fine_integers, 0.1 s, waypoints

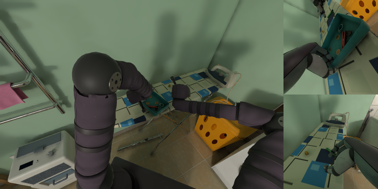R 696 -16 853, 44 34 -83, 63 -78 1, 15, tips 15 19 140, 15 64 140, 7 35 79, -9 32 70, -22 32 62. L 569 219 812, 25 40 -88, -85 53 0, 0, tips 15 -33 140, 21 -48 140, 4 -47 140, -13 -47 137, -27 -45 121. Camera 49 27 1448, 66 23 -72, 33 -94 0
69608,-1600,85318,-26776,-9491,-8146,1509,1476,1950,13978,1501,6446,14041,661,3472,7934,-864,3200,6982,-2211,3190,6220,56857,21867,81247,-13103,23569,3289,0,1503,-3304,13988,2107,-4782,14025,410,-4696,14026,-1304,-4725,13660,-2728,-4545,12072

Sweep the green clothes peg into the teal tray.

72674,-4449,85413,-28000,-6652,-8706,1420,1490,1990,13899,1501,6449,14038,657,3477,7873,-863,3199,6991,-2211,3175,6206,56848,21898,81189,-13122,23555,3288,57,1570,-3997,13798,2015,-4659,13868,456,-4202,13748,-1273,-4574,13587,-2728,-4620,12072
